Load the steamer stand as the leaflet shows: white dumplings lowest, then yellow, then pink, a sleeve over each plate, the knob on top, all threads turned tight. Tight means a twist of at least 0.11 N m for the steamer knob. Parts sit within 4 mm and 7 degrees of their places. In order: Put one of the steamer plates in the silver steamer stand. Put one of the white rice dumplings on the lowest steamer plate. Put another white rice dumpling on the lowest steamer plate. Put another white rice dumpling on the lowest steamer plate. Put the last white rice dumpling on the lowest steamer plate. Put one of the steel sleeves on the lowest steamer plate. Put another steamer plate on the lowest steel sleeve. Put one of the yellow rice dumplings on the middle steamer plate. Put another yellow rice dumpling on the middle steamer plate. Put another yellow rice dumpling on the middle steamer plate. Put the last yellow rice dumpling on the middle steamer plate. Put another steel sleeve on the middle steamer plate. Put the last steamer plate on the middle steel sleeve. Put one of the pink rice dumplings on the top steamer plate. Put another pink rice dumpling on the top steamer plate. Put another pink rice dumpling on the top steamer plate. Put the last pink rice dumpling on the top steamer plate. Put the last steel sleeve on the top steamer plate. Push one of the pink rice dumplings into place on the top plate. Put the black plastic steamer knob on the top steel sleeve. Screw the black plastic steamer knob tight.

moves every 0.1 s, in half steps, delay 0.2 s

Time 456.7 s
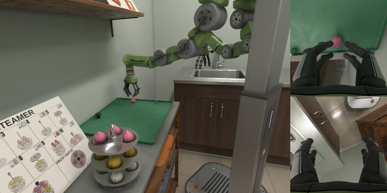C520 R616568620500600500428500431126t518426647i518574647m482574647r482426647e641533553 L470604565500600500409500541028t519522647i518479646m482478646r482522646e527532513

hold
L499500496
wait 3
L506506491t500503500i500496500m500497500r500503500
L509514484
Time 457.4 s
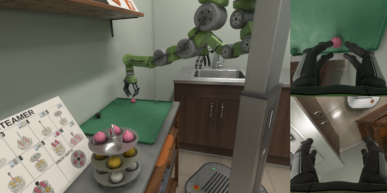C520 R616568620500600500428500431126t518426647i518574647m482574647r482426647e641533553 L470604565500600500409500541028t519522647i518479646m482478646r482522646e526532513

L507528486i500497500
L503538495
L502534498
L502522500500500502500
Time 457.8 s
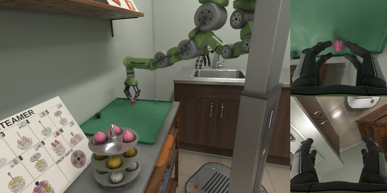C520 R616568620500600500428500431126t518426647i518574647m482574647r482426647e641533553 L471611563501600500409501541034t519525647i518475646m482475647r482525647e527534511

L502510498
hold
L502498498
hold
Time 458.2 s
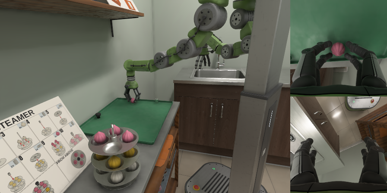C520 R616568621500600500428500431126t518426647i518574647m482574647r482426647e641533553 L471613563500600500409500541034t519525647i518475646m482475647r482525647e527535511

hold
Lt500497500i500502500m500503500r500497500
Lt500491500i500508500m500508500r500492500
Lt500488500i500512500m500512500r500488500
Lt500489500i500512500m500512500r500488500
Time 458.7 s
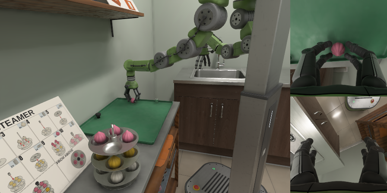C520 R616568621500600500428500431126t518426647i518574647m482574647r482426647e641533553 L471614563500600500409500541029t519522647i518477646m482478647r482522647e527535512

Lt500499499i500501499m500502499r500498499
Lt500500498i500501498m500504497r500497497
L502496498
L502474500
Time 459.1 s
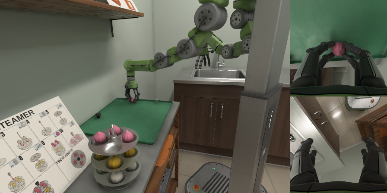C520 R616568620500600500428500431126t518426647i518574647m482574647r482426647e641533553 L471613563500600500409500541018t519516646i518483646m482481647r482519647e527535511

L502452498m500503499r500497499
L503440493
L503438485500498500500r500496499
L506448458m500504499
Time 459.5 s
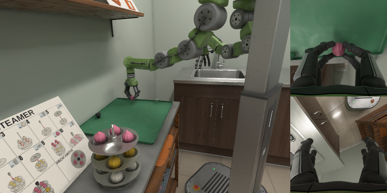C520 R616568621500600500428500431126t518426647i518574647m482574647r482426647e641533553 L471603562499600500409499540018t519516646i518483646m482481646r482519646e528535510

L508460427500496498500t500498500i500502500r500495499
L508468400502494498500i500502499
L509470384502492498500
L512474377500492498500
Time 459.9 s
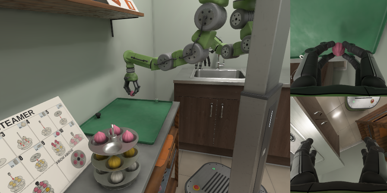C520 R616568621500600500428500431126t518426647i518574647m482574647r482426647e641533553 L472595548499600501407499538017t519516646i518483646m482481646r482518646e534539500

L511474375500492498500
L509476376500492498500m500505499
L510478378500492498500t500499499
L512478377500492498500
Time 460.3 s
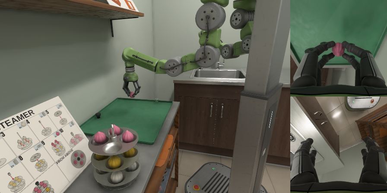C520 R616568620500600500428500431126t518426647i518574647m482574647r482426647e641533553 L475589518500600503405499531016t519515646i518484645m482482646r482518646e542542485

L511478375500492498500
L511478375498494498500
L511478375498494498500
L509478376500492498500
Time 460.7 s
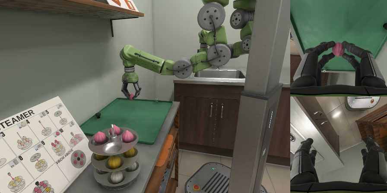C520 R616568620500600500428500431126t518426647i518574647m482574647r482426647e641533553 L477584495500600504404499526016t519515645i518484645m482482646r482518646e549541474

L509478376500492498500
L511480375500492498500
L513480375500492498500
L511478375498492498500
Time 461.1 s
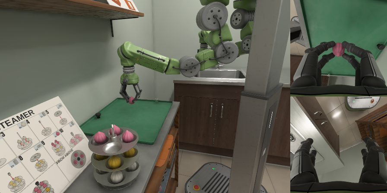C520 R616568620500600500428500431126t518426647i518574647m482574647r482426647e641533553 L479579465500600505402499520016t519515645i518484645m482482646r482518646e553537467

L511476375498492498500
L512474377498492500500e487482466
L512474377498492500500e482488463
L512476377498492500500e477484458
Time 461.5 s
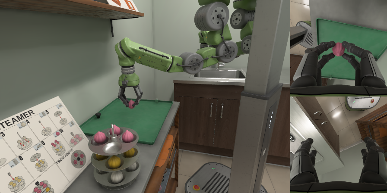C520 R616568620500600500428500431126t518426647i518574647m482574647r482426647e641533553 L481573439500600505401499514016t519515645i518484645m482482646r482518646e551533460

L512474377498492500500m500504498e476478454
L512474377498492498500i500501500
L512474377498492498500
L508474378496492501500
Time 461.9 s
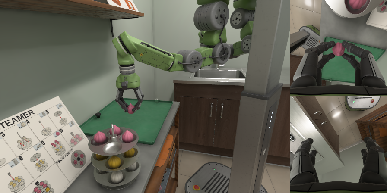C520 R616568620500600500428500431126t518426647i518574647m482574647r482426647e641533553 L483568412501600505400500508016t519515645i518484645m482482646r482518646e546528450

L503476377496492501500
L497482384496492501500
L489490394496492501500
L478500413496492501500m500504499
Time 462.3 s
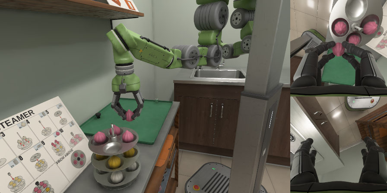C520 R616568620500600500428500431126t518426647i518574647m482574647r482426647e641533553 L483564386501600504400500502016t519515645i518484645m482482646r482518646e539521435

L470508433494492501500
L459520451494494501500
L454528466495496503500
L466528482495496503500
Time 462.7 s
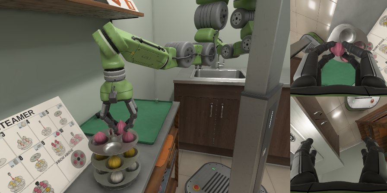C520 R616568620500600500428500431126t518426647i518574647m482574647r482426647e641533553 L475567372501600502400501497016t519515645i518484645m482482646r482518646e530519424

L480524494
L492514500
hold
hold
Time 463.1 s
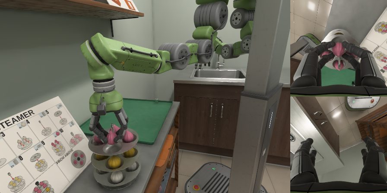C520 R616568620500600500428500431126t518426647i518574647m482574647r482426647e641533553 L471571370500600500400500495016t519515645i518484645m482482646r482518646e527520422

hold
hold
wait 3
L504498501
L504506501t499500500m500503499
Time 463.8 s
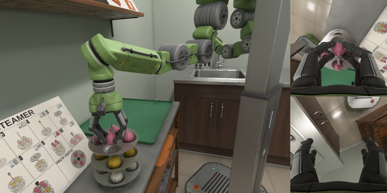C520 R616568620500600500428500431126t518426647i518574647m482574647r482426647e641533553 L471572370500600500400500495016t519515645i518484645m482482646r482518646e527520422

L502522500i500499500m500502499r500497499
L502530500t500501500r500498499
L502524500
L502516502m500502500r500499499
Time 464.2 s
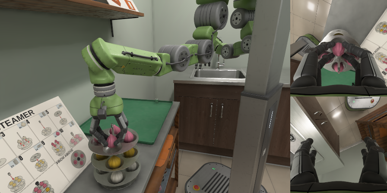C520 R616568620500600500428500431126t518426647i518574647m482574647r482426647e641533553 L471576370500600500400500495017t518516645i518483645m482481646r482518646e527522422

hold
Lt500501500i500499500
hold
Lr500499500
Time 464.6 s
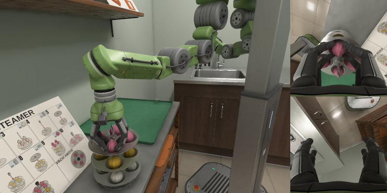C520 R616568620500600500428500431126t518426647i518574647m482574647r482426647e641533553 L471578370500600500400500495018t519517645i518483645m482481646r482519646e527524423

Lt500499500i500501500r500498500
Li500501500
L504498501
hold
hold
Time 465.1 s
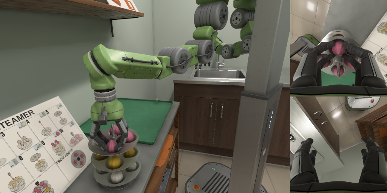C520 R616568620500600500428500431126t518426647i518574647m482574647r482426647e641533553 L471578370500600500400500495018t519517646i518482645m482482646r482518646e527524423

hold
Lm500501500r500499500
Lm500501500r500499500
Lt500501500i500499500m500499500r500501500
Lt500502500i500498500m500498500r500502500
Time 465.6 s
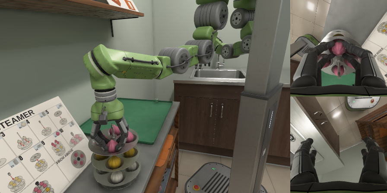C520 R616568620500600500428500431126t518426647i518574647m482574647r482426647e641533553 L471578370500600500400500495018t519517646i518482645m482482646r482518646e528524423

Lt500503500i500497500m500497500r500503500
Li500497500
Lt500503500m500498500
Lt500503501i500498501m500498500r500502500
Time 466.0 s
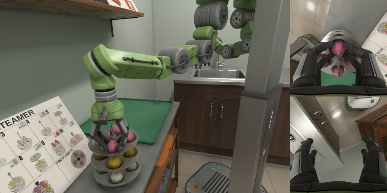C520 R616568620500600500428500431126t518426647i518574647m482574647r482426647e641533553 L471578370500600500400500495024t519519646i518480645m482479646r482521646e528524423

L502486500
L502462500i500498501
L503446504500498500500t500501500m500499500
L504442511502494500500
L504450530504486499500
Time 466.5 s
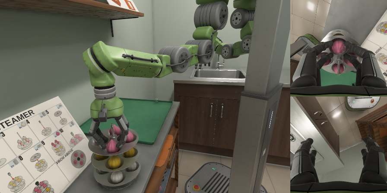C520 R616568620500600500428500431126t518426647i518574647m482574647r482426647e641533553 L471573370500600500400500495029t519522647i518478646m482478646r482522646e527521423

L505462556508474500500
L507474574511466502500
L508482578511464502500
L508492580511464502500
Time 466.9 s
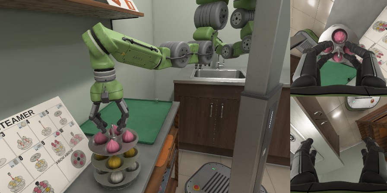C520 R616568620500600500428500431126t518426647i518574647m482574647r482426647e641533553 L472563381498600504403499477030t519523646i518477647m482477646r482522646e529519428

L510498582511464502500
L514504591511458504500
L520510606514448507500
L524516620514444509500
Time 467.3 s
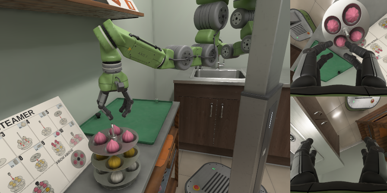C520 R616568620500600500428500431126t518426647i518574647m482574647r482426647e641533553 L474562400493599510413499450030t519523646i518477647m482477646r482522646e536526438

L525520623512444508500
L527524623512444508500
L529528621510446508500
L531530620508448509500
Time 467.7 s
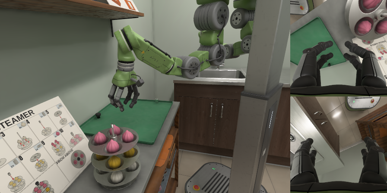C520 R616568620500600500428500431126t518426647i518574647m482574647r482426647e641533553 L478566426480597512442499418030t519523646i518477647m482477646r482522646e549542453

L531532620506448507500
L533532620506448507500
L533530622506448507500
L533530622504448507500
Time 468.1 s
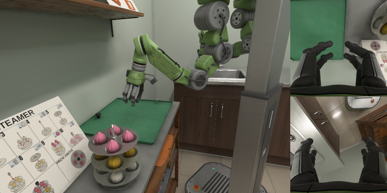C520 R616568620500600500428500431126t518426647i518574647m482574647r482426647e641533553 L483572449471596506474498403030t519523646i518477647m482477646r482522646e563558464

L535532620502450508500
L537532619502450510500
L537530619500450510500
L537528619500450510500
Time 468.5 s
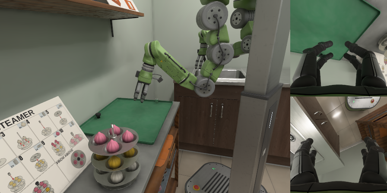C520 R616568620500600500428500431126t518426647i518574647m482574647r482426647e641533553 L491579479464593492518499402030t519523646i518477647m482477646r482522646e574566468

L538528619498450511500
L538530619498452509500
L538530619496452509500
L538528619494450509500
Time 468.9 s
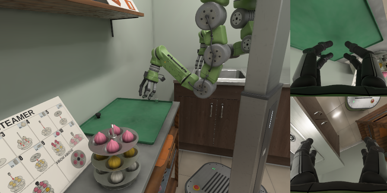C520 R616568620500600500428500431126t518426647i518574647m482574647r482426647e641533553 L498585501462590478550499413030t519523646i518477647m482477646r482522646e571566472

L538528619494450509500
L540528614493450507500
L536526609493452506500
L533528601493454506500
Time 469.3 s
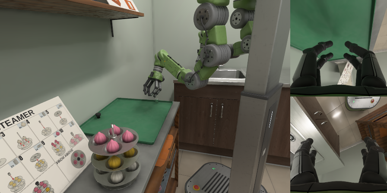C520 R616568620500600500428500431126t518426647i518574647m482574647r482426647e641533553 L506591527468585459578500438030t519523646i518477647m482477646r482522646e563553490

L529530594493458504500
L524530579495464503500
L516526548498478500500
L508520517502490500500
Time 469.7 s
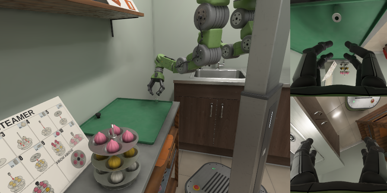C520 R616568621500600500428500431126t518426647i518574647m482574647r482426647e641533553 L514598548481580443595500468030t519523646i518477647m482477646r482522646e555541515

L502508502
L501500496
hold
hold
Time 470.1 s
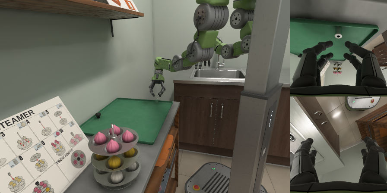C520 R616568620500600500428500431126t518426647i518574647m482574647r482426647e641533552 L515602553484580442597501475030t519523646i518477647m482477646r482522646e554542518

hold
hold
hold
hold
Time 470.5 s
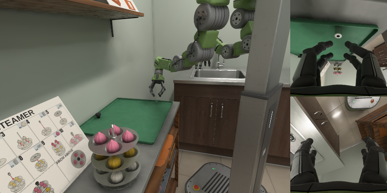C520 R616568621500600500428500431126t518426647i518574647m482574647r482426647e641533553 L515602553484580442597500475030t519523646i518477647m482477646r482522646e554542518

hold
hold
L499498496
L497498495
hold
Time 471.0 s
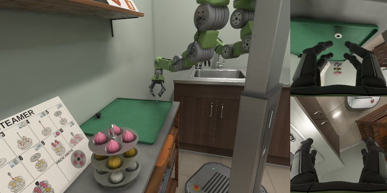C520 R616568621500600500428500431126t518426647i518574647m482574647r482426647e641533553 L515602553484580442597500475030t519523646i518477647m482477646r482522646e554542518

hold
L502520498
L500540498
L500540498
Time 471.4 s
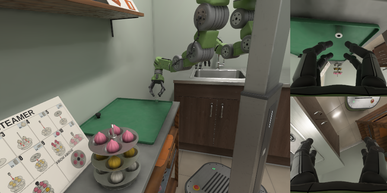C520 R616568621500600500428500431126t518426647i518574647m482574647r482426647e641533553 L515603552485580442597500475030t519523646i518477647m482477646r482522646e554543518

L500530498
L502516498
hold
L501500496
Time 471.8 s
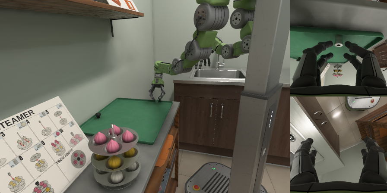C520 R616568621500600500428500431126t518426647i518574647m482574647r482426647e641533553 L515610552485580442597500475030t519523646i518477647m482477646r482522646e554546519

hold
hold
hold
hold
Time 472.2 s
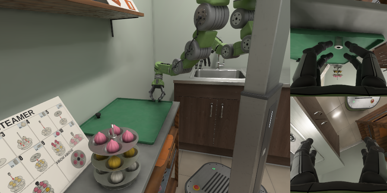C520 R616568621500600500428500431126t518426647i518574647m482574647r482426647e641533553 L515611552484580442597500475030t519523646i518477647m482477646r482522646e554547518

L500498498t500496500i500505500m500505500r500496500
Lr500491500
Lt500496500i500505500r500496500
L502498498t500496500i500505500m500505500r500496500
Lt500496500i500505500m500505500r500497500
Lt499500500i500501500m500502500r500499500
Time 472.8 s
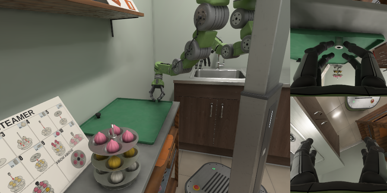C520 R616568621500600500428500431126t518426647i518574647m482574647r482426647e641533553 L515611552484580442597500475021t519519646i518482647m482482646r482517646e554547519

L500498498t500494498i500510496m500508497r500492497
Lt500488495i500519492m500515493r500484493
Lt500483492i500524488m500521489r500478489
L502494498i500523489m500516492r500484492
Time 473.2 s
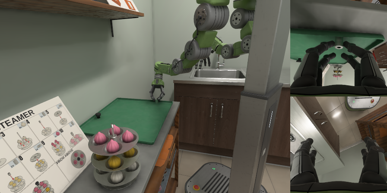C520 R616568621500600500428500431126t518426647i518574647m482574647r482426647e641533553 L515611553484580442597500475017t518518646i518484646m482491644r482509644e554547519

L502474498t500482493i500524489m500514494r500487494
L501452496
L499440494500502500500
L493444485498506498500
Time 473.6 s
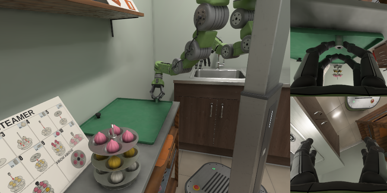C520 R616568621500600500428500431126t518426647i518574647m482574647r482426647e641533553 L515607553484580442597500475016t518517646i518485646m482494642r482505642e554545518

L476460462498518498500
L459476437500530500500
L447486411500532500500
L442490394500526500500
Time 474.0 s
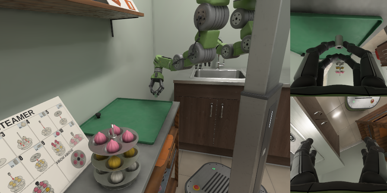C520 R616568621500600500428500431126t518426647i518574647m482574647r482426647e641533553 L510597545477580445592500462016t518517646i518485646m482495643r482506643e556543509

L442488385498518502500
L447486382498510502500
L452482383
L456478382
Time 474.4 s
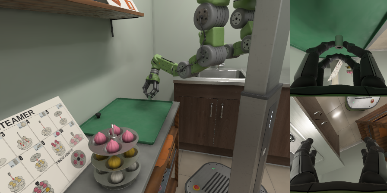C520 R616568620500600500428500431126t518426647i518574647m482574647r482426647e641533553 L497594521469580449586500449016t518516646i518485646m482495643r482506643e560550490

L458474382498498500500
L460472382498496500500
L463468381498494500500
L465466380498494502500
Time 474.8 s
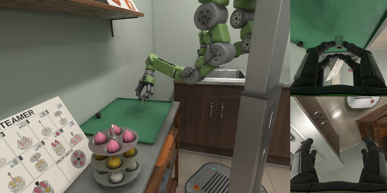C520 R616568621500600500428500431126t518426647i518574647m482574647r482426647e641533553 L489589499470581449586500449016t518516646i518485646m482495643r482506643e564552478

L467464380498494502500
L470462382498492500500
L474460381498492500500
L476458380498494502500
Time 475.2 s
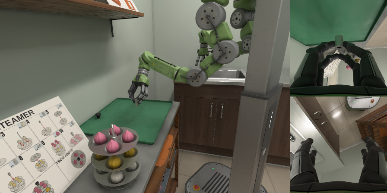C520 R616568620500600500428500431126t518426647i518574647m482574647r482426647e641533553 L481581470473581447589500453016t518516646i518485646m482495643r482506643e565552472

L480460380498496502500
L482458379498496500500
L483456379498494500500
L483458379
